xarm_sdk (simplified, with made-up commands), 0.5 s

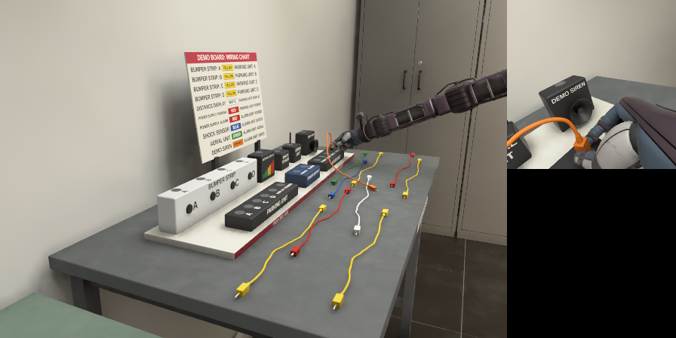R 491 -670 61, 82 1 -57, 0 -100 -2, 3, tips 14 27 104, 14 46 105, 5 38 53, -9 36 48, -18 35 43. Base. Camera 878 873 396, -6 -96 -26, -100 6 -1
arm.set_servo_cartesian([491.1, -669.6, 60.8, -178.2, -55.5, -1.4])
arm.set_gripper_position(28)
arm.move_thumb(14.5, 26.6, 104.4)
arm.move_index(13.9, 45.7, 105.4)
arm.move_middle(5.5, 37.9, 53.0)
arm.move_ring(-8.9, 35.8, 47.5)
arm.move_little(-18.2, 34.9, 43.1)
base.move(0.0, 0.0, 0.0)

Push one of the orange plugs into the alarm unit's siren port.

arm.set_servo_cartesian([489.5, -671.3, 63.8, -178.0, -55.4, -1.6])
arm.set_gripper_position(190)
arm.move_thumb(14.0, 14.7, 103.8)
arm.move_index(12.7, 60.5, 104.6)
arm.move_middle(5.5, 35.9, 56.0)
arm.move_ring(-8.9, 35.8, 48.5)
arm.move_little(-17.7, 34.2, 43.6)
base.move(0.1, 0.0, 0.0)
